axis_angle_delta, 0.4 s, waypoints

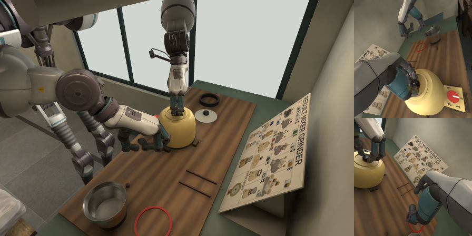R 745 -215 197, 0 0 -100, 86 51 0, 22, tips 24 29 133, 25 88 135, 9 54 93. L 695 44 169, 0 1 -100, -60 80 1, 23, tips 22 -34 153, 34 -77 155, 9 -77 154. Base. Camera 1026 -507 629, -40 67 -62, 87 50 -2

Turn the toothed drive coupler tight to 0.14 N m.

right position: 0.0 0.0 0.0; gripper: 2.2; thumb: 0.0 0.0 0.0; index: 0.0 0.0 0.0; middle: 0.0 0.0 0.0
left position: -0.1 0.1 -0.2; rotation: 0.01 0.04 -1.00 23.6; gripper: 0.8; thumb: 0.0 -0.9 -0.2; index: -0.1 0.8 -0.2; middle: 0.0 0.4 -0.1
